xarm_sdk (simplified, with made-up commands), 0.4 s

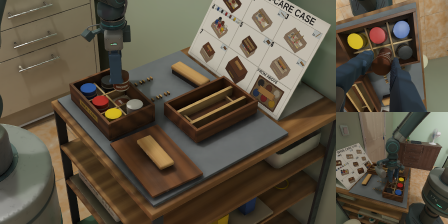R 413 -264 123, 0 0 -100, 99 16 0, 44. Base. Camera -856 -491 1035, 77 5 -64, 7 -100 0
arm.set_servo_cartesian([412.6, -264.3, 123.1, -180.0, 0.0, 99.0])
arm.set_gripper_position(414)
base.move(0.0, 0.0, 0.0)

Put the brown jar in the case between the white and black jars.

arm.set_servo_cartesian([413.2, -264.4, 111.7, -180.0, 0.0, 99.1])
arm.set_gripper_position(321)
base.move(0.1, 0.0, 0.0)
